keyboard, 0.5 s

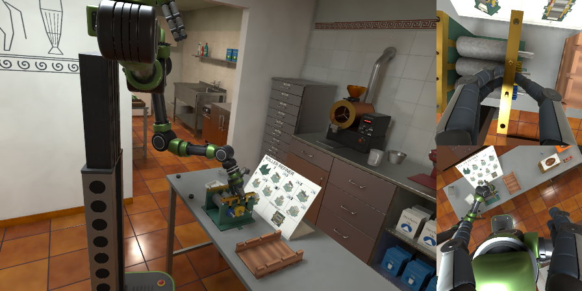R -122 -28 878, 43 90 7, 14 1 -99, 126, tips 0 -75 146, 12 74 147, -12 74 147. L 172 667 1134, 26 94 23, 52 6 -85, 11, tips 0 14 144, 12 -14 147, -12 -14 146. Base. Camera 1666, 4 34 94, 99 -10 0

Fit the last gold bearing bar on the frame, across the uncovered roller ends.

L> f13 x11
